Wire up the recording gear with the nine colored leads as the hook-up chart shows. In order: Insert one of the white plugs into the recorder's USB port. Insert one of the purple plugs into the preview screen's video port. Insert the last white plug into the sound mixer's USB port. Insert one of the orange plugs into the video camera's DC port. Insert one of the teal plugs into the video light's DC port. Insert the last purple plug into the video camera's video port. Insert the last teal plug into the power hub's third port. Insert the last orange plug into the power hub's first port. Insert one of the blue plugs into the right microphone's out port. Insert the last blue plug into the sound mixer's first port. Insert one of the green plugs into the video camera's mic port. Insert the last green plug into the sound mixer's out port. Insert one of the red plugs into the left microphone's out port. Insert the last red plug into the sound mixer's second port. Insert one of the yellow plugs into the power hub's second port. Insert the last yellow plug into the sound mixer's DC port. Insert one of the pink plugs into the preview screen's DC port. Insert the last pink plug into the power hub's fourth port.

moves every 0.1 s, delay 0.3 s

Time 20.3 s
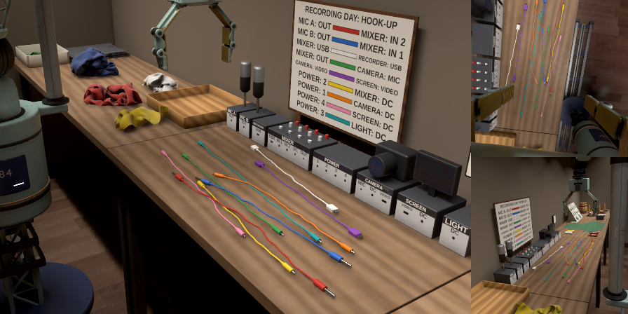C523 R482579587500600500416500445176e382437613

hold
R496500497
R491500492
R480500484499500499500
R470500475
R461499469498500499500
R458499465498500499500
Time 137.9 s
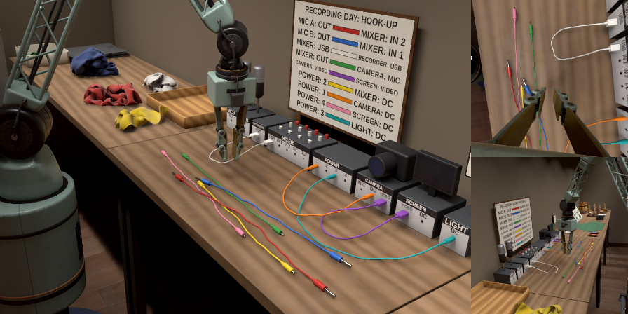C523 R502647602498599510593498536023e434470581

R469502499500481501500
R473501498499484501500
R479501498499487502500
R484500499500491502500
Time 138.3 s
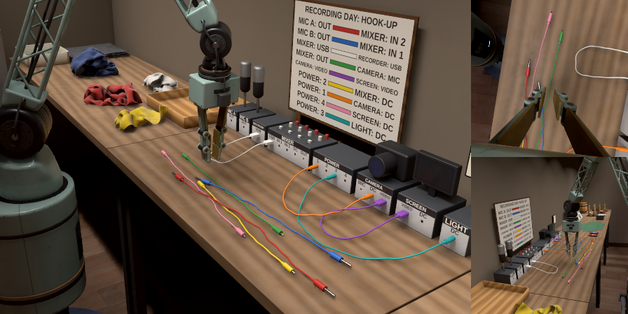C523 R489647602495600509579499561023e427467581

R490501500500495501500
R494500500500498501500
R498500500500499501500
hold
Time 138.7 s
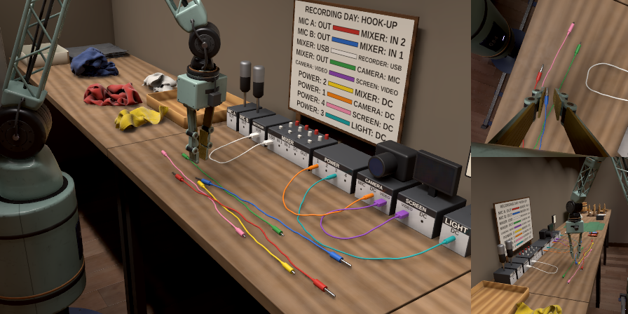C523 R481648601493600507568499574023e423466582

hold
R499508500500499500493
R498515501500497500500
R498524502500496500500
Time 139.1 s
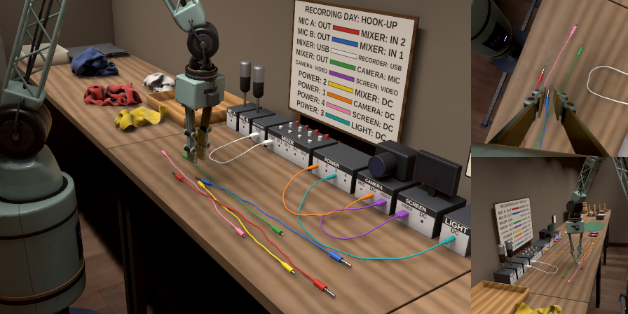C523 R480648601492599507567500575023e422465582

R498527502500496500500
R499523501500497500500
R499515500
R499506499
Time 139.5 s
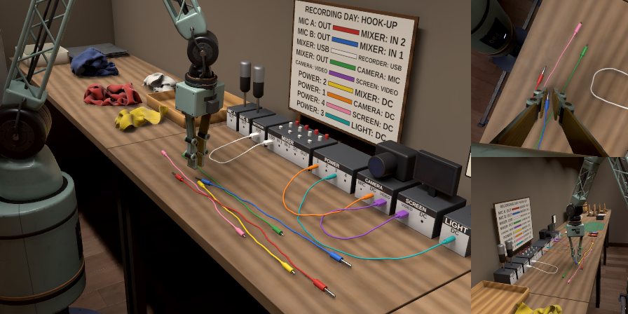C523 R479655602492599507563500577016e428468583

hold
hold
hold
R500501500
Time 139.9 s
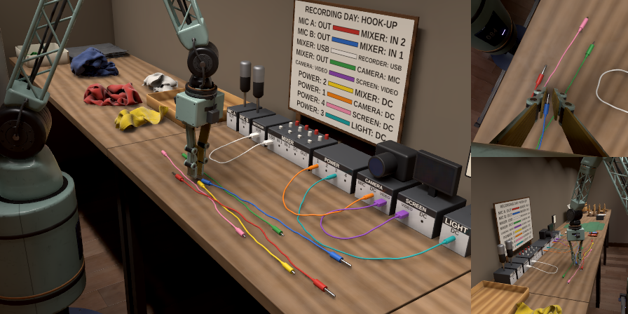C523 R479661601491599506562500579016e435471585

R500503500
R500505501
R500506500
R500505500
hold
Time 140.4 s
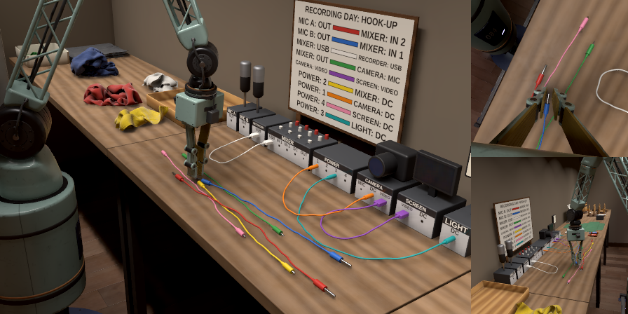C523 R479661601492599506562500578016e435471585

R500501500
hold
hold
R500501500500500500484
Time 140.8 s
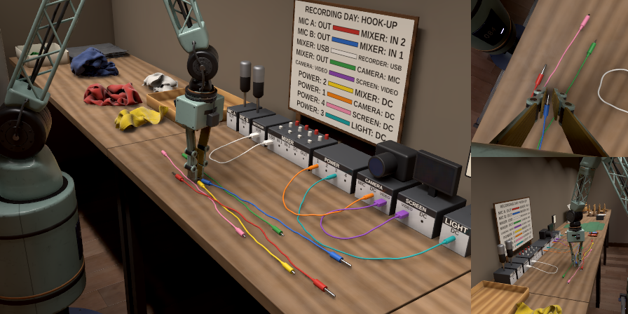C523 R479663602492599506562500578016e437472585

hold
hold
hold
hold
hold
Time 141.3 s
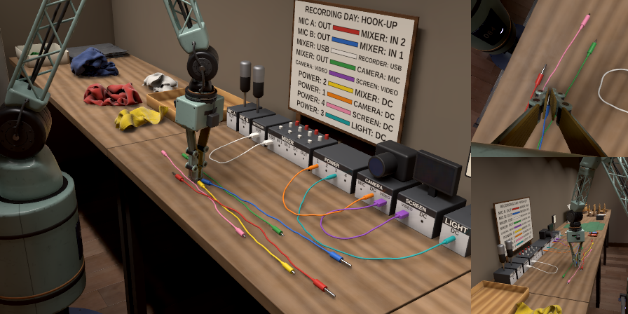C523 R479663602492599506562500578006e437472585

R499500505500503500500
R497499509500506500500
R495499515500510500500
R493499518500513500500
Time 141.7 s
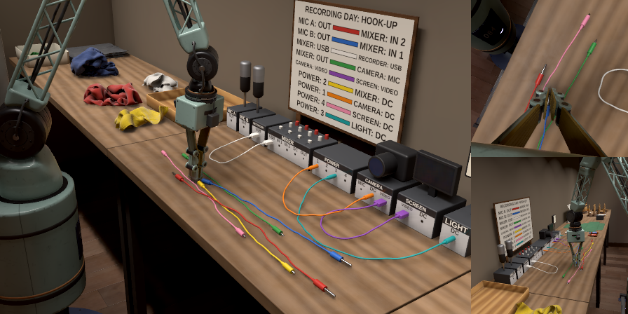C523 R479663602492599507562500578005e437472585

R493500519501513500500
R493500517501512500500
R495500513501509500500
R497501508501506500500
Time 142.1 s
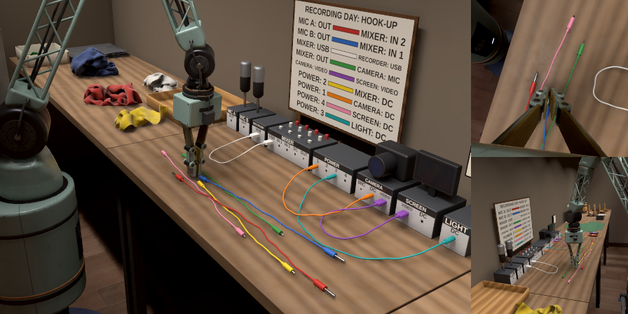C523 R477663608493600507574501568005e435472588

R499500504
R500500501
hold
hold
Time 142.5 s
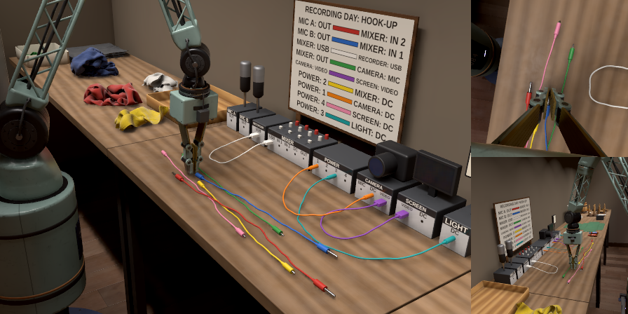C523 R475663613494600508581500559005e434471591

hold
R500499500500500500518
hold
R500499500
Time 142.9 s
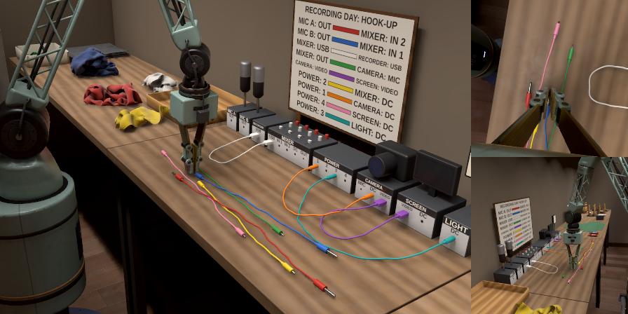C523 R475663613494599509581500559005e434471591

hold
hold
hold
hold
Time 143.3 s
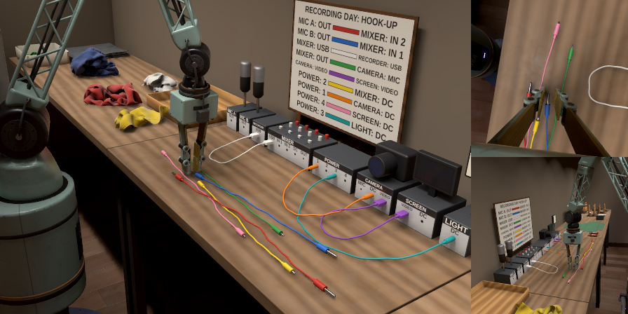C523 R475663613494599509581500559024e434471591

R505500493500499500500
R510500485500497501500
R514501479
R515502478
R512502482
R508501489
